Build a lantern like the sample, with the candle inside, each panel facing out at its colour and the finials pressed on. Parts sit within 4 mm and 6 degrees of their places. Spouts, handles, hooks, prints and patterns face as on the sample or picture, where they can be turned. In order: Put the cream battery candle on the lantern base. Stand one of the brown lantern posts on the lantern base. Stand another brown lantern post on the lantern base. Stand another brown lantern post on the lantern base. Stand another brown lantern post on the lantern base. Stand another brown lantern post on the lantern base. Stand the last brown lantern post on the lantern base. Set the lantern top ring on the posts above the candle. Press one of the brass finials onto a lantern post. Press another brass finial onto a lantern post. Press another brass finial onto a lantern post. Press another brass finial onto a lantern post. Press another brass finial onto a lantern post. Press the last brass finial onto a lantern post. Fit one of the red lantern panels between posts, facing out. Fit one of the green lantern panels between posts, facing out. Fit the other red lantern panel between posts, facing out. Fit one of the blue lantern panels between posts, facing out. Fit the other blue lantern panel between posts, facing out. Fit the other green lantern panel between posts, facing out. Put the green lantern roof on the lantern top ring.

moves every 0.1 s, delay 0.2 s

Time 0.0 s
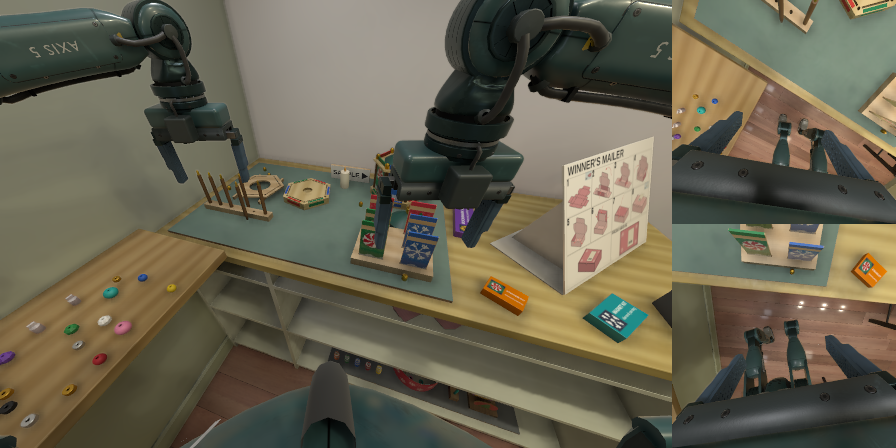C540 R529553303499600500600501502110e601510289 L439554346499600499600501502110e396510287 E499540

hold
R500498500 L500498500
R500493500e500493500 L500493500e500493500
R500486500e500485500 L500485500e500485500
R500479500e500479500 L500479500e500479500
R500474500e500477500 L500475500e501477500
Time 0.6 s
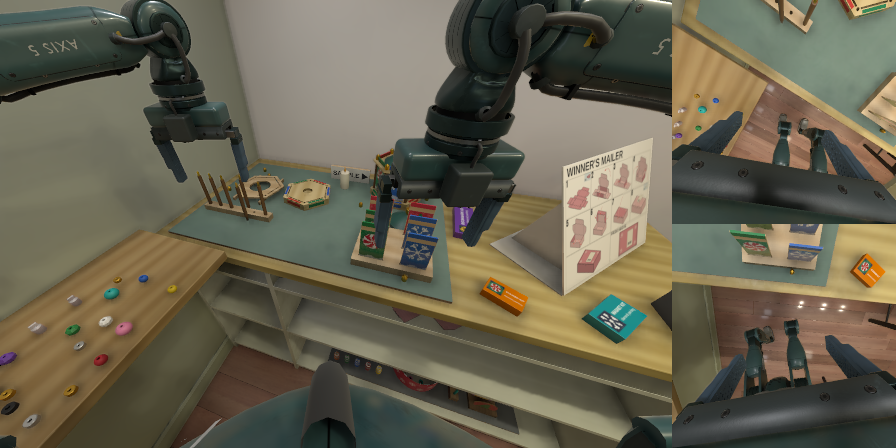C540 R529553303499600500600501502110e601510289 L439553346499600499600501502110e396510287 E499540

R500473500e499476500 L500473500e501476500
R500477500e500478500 L500476500e500478500
R500477500e500478500 L500477500e500478500
R500478500e500478500 L500479500e500478500
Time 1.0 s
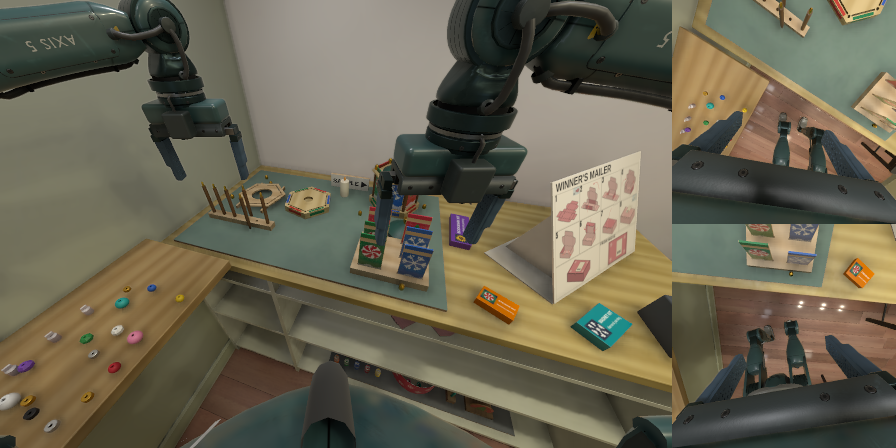C540 R529552303499600500600501502110e601511289 L439552346499600499600501502110e396511287 E499540

R500478500e500478500 L500478500e500478500
R500480500e500478500 L500479500e500478500
R500479500e500478500 L500479500e500478500
R500479500e500478500 L500479500e500478500
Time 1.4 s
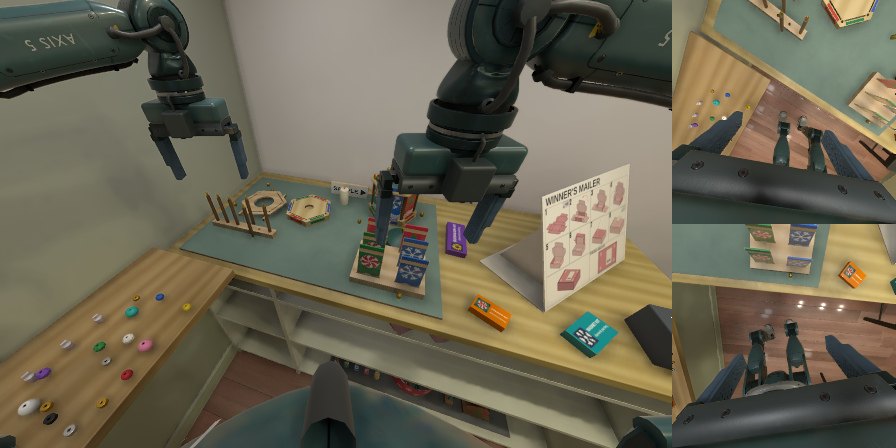C540 R529552303499600500600501502110e601510289 L439552346499600500600501502110e396510287 E499540

R500479500e500478500 L500479500e500479500
R500482500e500480500 L500483500e499480500
R500488500e501484501 L500488500e499484500
hold
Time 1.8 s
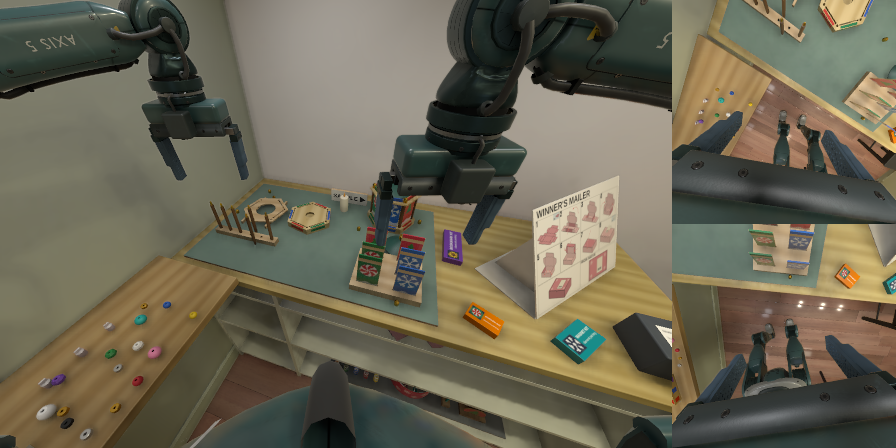C540 R529552303499600500600501502110e601510289 L439553346499600499600501502110e396510287 E499540

hold
hold
hold
hold
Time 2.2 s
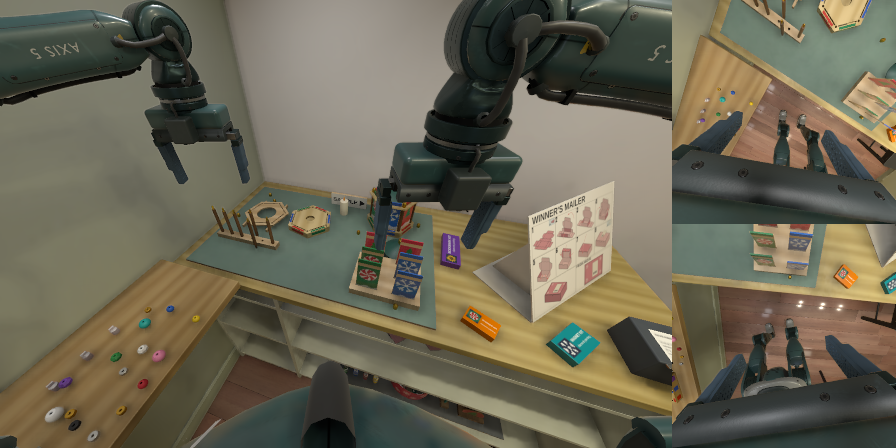C540 R529554303499600500600501502110e601510289 L439554346499600499600501502110e396510287 E499540

R500499500 B500500499
B501502494
B503504485
B505507474
B507510464
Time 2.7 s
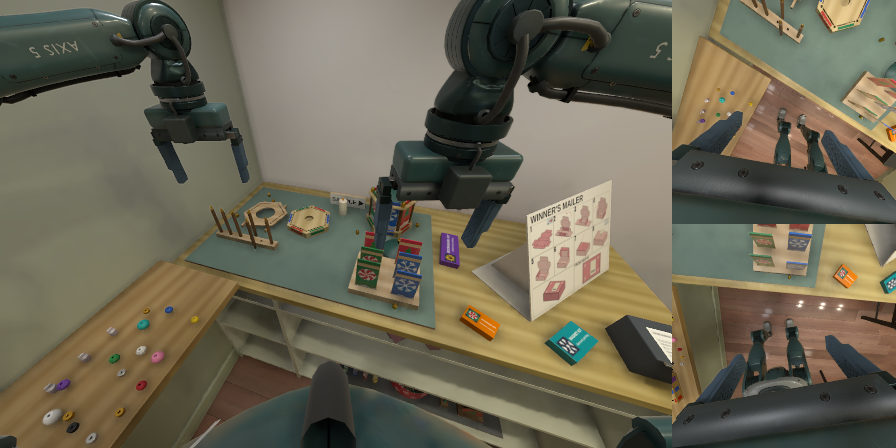C540 R529553303499600500600501502110e601510290 L439554346499600500600501502110e396510287 E499540

B509512455
B510514446
B512516437
B513518432
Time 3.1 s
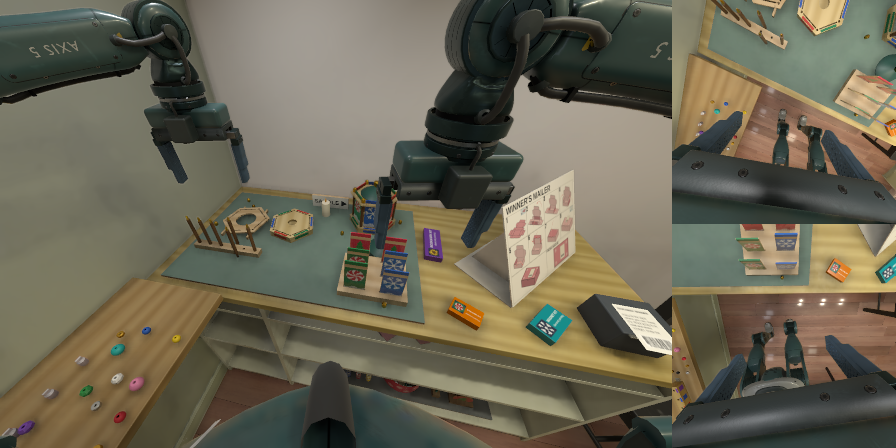C540 R529553303499600500600501502110e602510290 L439554346499600499600501502110e396510287 E499540

B515520427
B516521422
B516521420
B516521418
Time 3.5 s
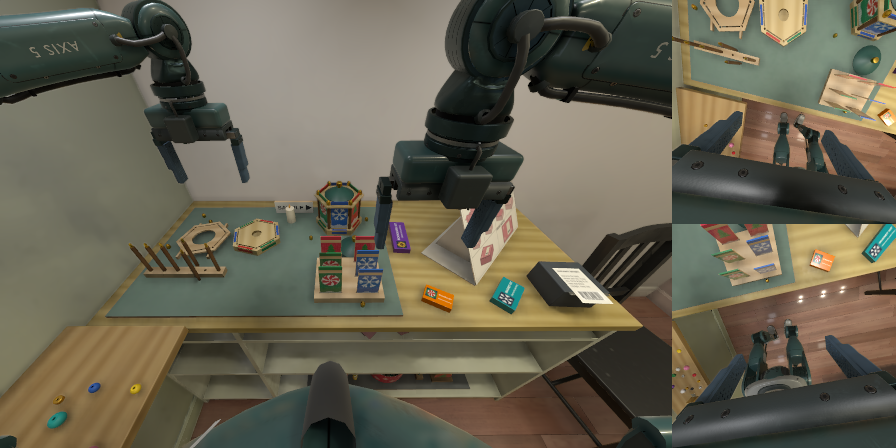C540 R529553303499600500600501502110e601510292 L439554346499600499600501502110e396510283 E499540

B516521419
B516520420
B515520423
B515519427
